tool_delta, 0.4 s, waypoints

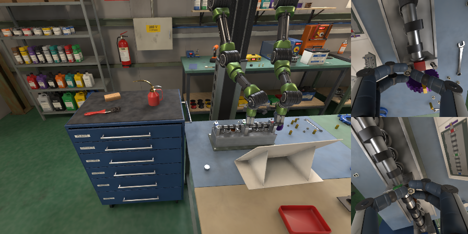R 448 647 862, 0 100 0, -24 0 -97, 4, tips 0 -11 128, 12 7 130, -12 12 131. L 634 646 874, 0 100 0, 25 0 97, 2, tips 0 10 128, 12 -12 129, -12 -8 130. Base. Camera 802, -1 56 83, 100 2 0

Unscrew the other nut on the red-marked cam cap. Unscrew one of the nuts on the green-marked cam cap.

R501502497500501596511t500494500i500506500m500505500 L497498498500501595516t500508502i500495502m500491501 B500500500
